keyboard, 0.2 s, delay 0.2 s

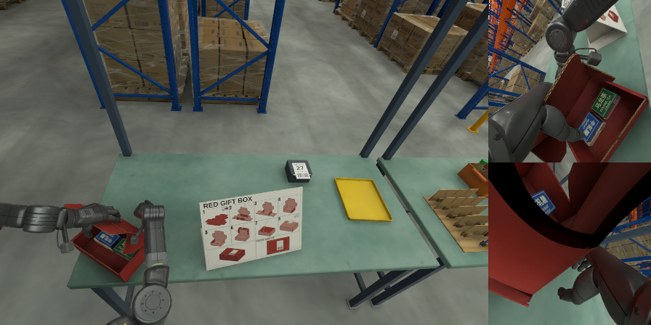R -318 945 552, 16 94 30, -88 0 47, 50, tips 15 15 124, 21 80 126, 4 79 125, -12 80 122, -27 82 109. L -433 819 432, -12 98 13, -75 -1 -66, 84, tips 15 -5 126, 20 -105 124, 4 -102 126, -12 -100 122, -27 -99 105. Base. Camera 1014, 7 71 70, 100 -9 0

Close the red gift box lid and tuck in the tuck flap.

R> x1 L> d1 r3 w2 k3 j3 x1
